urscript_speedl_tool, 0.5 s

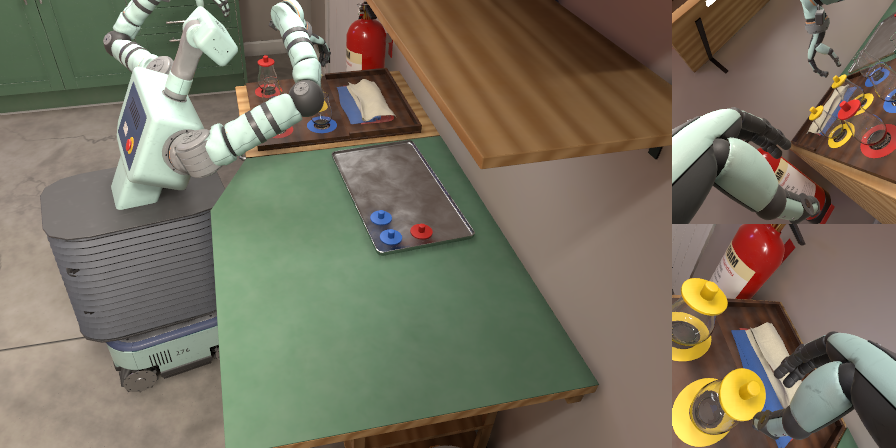R -67 774 1643, 0 100 0, 79 0 62, 37, tips 13 14 105, 18 64 106, 4 64 105. L -394 722 1889, 41 91 -9, -88 42 20, 52, tips 13 -7 105, 18 -71 106, 4 -72 106. Base. Camera 943, 0 65 76, 100 0 0

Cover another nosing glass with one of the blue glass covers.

speedl(in_tool([-0.171, -0.061, -0.007, 0.00, 0.00, 0.00]), a=5) # right
rq_move(136) # right
set_thumb([0.000, 0.000, 0.000]) # right
set_index([0.000, 0.000, 0.000]) # right
set_middle([0.000, 0.000, 0.000]) # right
speedl(in_tool([0.000, -0.001, 0.000, 0.00, 0.00, 0.00]), a=5) # left
rq_move(91) # left
set_thumb([0.000, 0.000, 0.000]) # left
set_index([0.000, 0.000, 0.000]) # left
set_middle([0.000, 0.000, 0.000]) # left
set_base([0.000, 0.000, 0.000])
